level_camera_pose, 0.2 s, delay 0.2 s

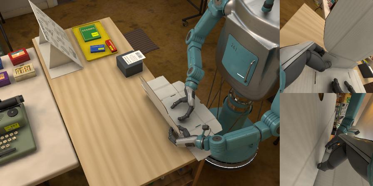R 181 1125 830, -75 57 -35, 38 -7 -92, 66, tips 12 6 124, 19 86 126, 4 89 125. L 154 1102 720, -40 20 90, 82 -37 45, 6, tips 15 -37 122, 21 -56 123, 4 -58 124. Base. Camera 1899, 0 76 65, 100 1 0
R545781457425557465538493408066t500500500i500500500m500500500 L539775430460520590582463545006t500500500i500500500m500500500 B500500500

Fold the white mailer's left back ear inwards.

R545783458425557466537494407068t502499500i502502499 Lt500501501i500500501m500502500
